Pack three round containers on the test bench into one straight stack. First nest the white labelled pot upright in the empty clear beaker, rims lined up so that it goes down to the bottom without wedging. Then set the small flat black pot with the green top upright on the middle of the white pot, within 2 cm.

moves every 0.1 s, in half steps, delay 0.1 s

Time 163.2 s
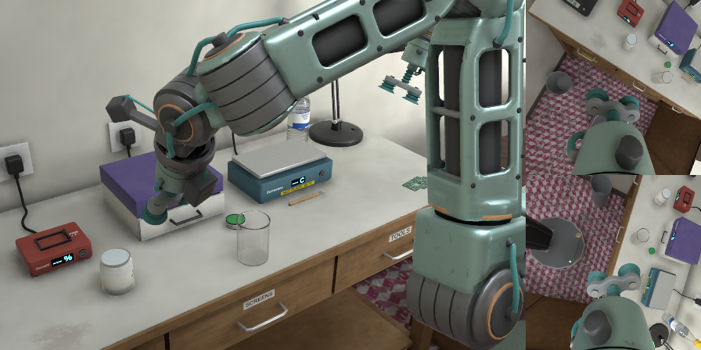C529 R562594500462591482412471538040e659543511 L468600410475588540564484575040e550524403

hold
L495504511498502500500e494506519
L488512525494502501500e488512539
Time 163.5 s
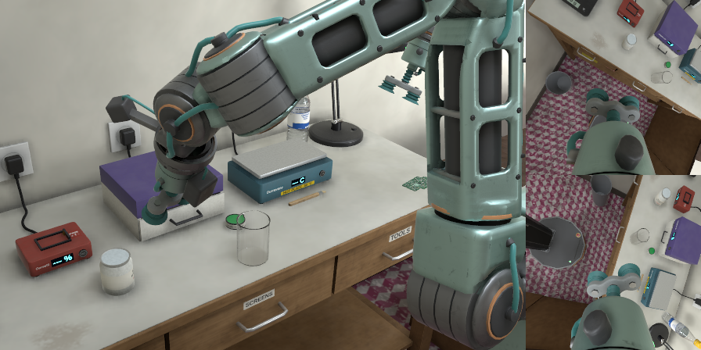C529 R562594500462591482412471538040e659543511 L468600410475588540564484575040e550524403

L480524548486506503500
L472534567481510508500
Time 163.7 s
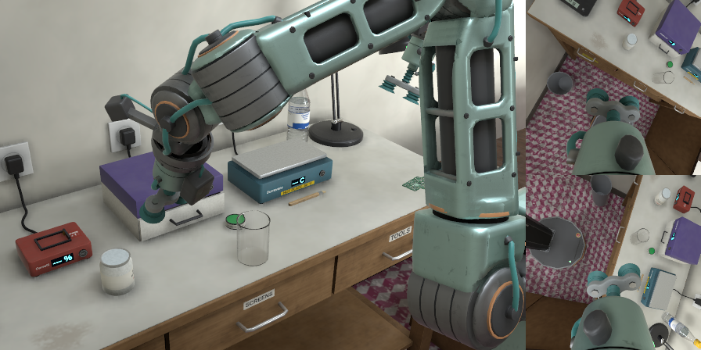C529 R562594500462591483412470538040e659543511 L467601413475589537565487575040e548525406

L466540582479512512500
L464544588477514514500
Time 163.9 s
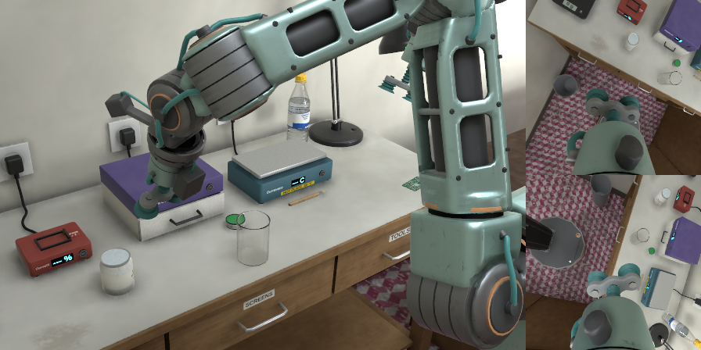C529 R562594500462591483412471538040e659543511 L463605421474591531569495572040e546527414

L464546588479518516500
L462548588484522520500e485532552
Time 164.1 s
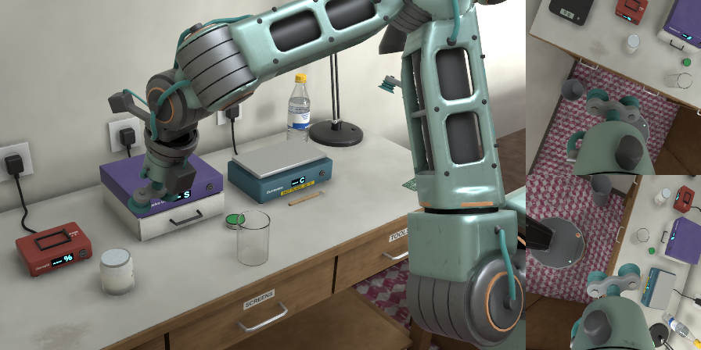C529 R562594500462591483412471538040e659543511 L459610430471592525573505568040e545532422

L462548586490524519500e476518522
L462548584494526517500e464510503
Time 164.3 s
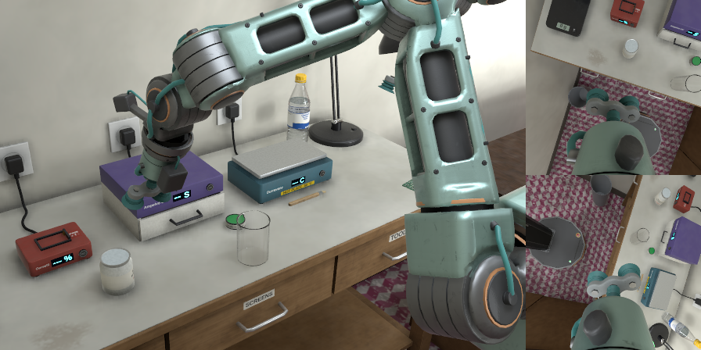C529 R562594500462591482412471538040e659543511 L455615440466592522578514561040e543536428

L462552584495528513500e447510495
L464556586495528507500e438522504
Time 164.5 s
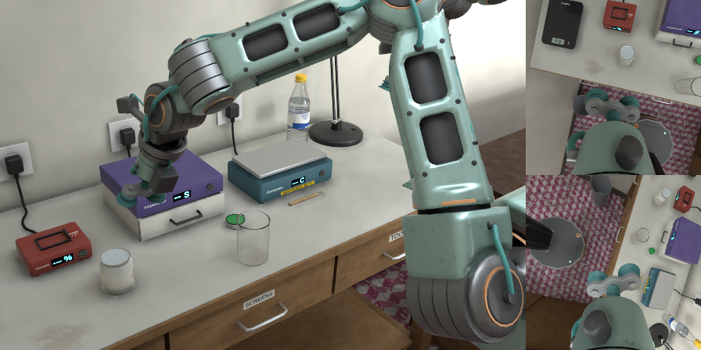C529 R562594500462591483412470538040e659543511 L451621449464590523583519553040e539537429

L466558582492528499500
L467562577487526491500
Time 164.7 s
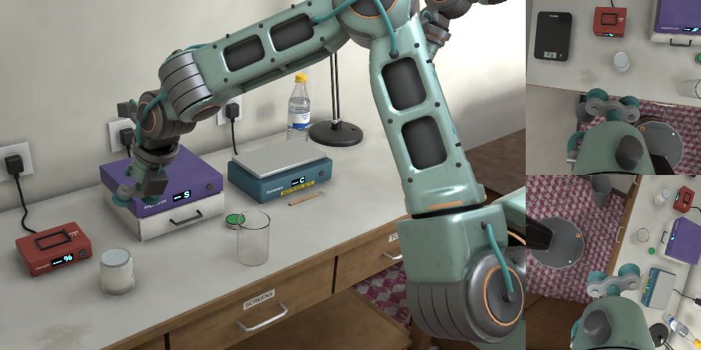C529 R562594500462591483412470538040e659543511 L447627458466591524587521544040e532539429

L470564569483524486500
L473564559480522482500e419562518
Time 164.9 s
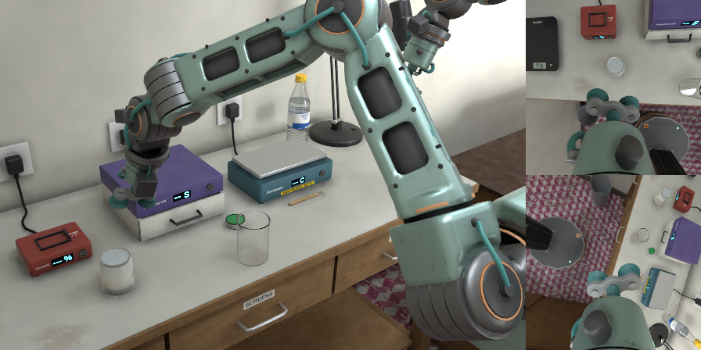C529 R562594500462591483412470538040e659543511 L443634466472593522592519534040e525545433

L477566550478520478500e414564504
L480568544478518478500e416572500
